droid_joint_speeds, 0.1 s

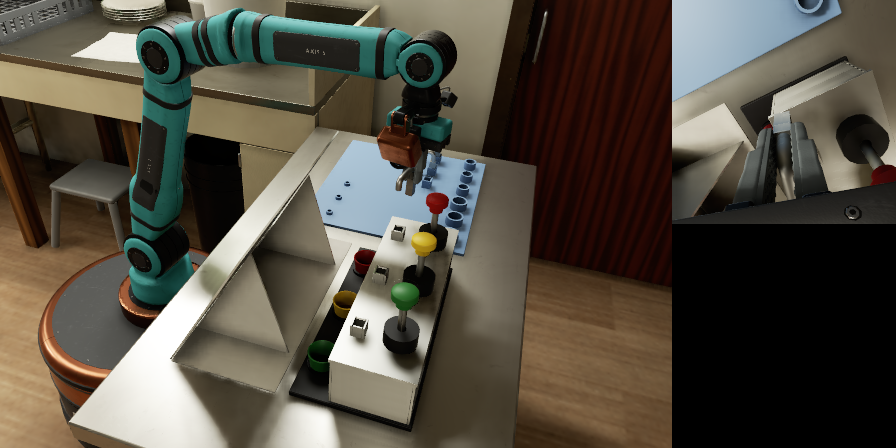R joints 40 10 76 -1 93 97, 592 -456 206, -1 -2 -100, 68 -73 0, 13. Base. Camera 192 -1305 748, 23 78 -58, 96 -26 3

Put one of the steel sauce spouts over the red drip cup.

[0.14, 0.06, -0.11, 0.04, 0.11, 1.31, 1.00, 0.000, 0.000, 0.00]
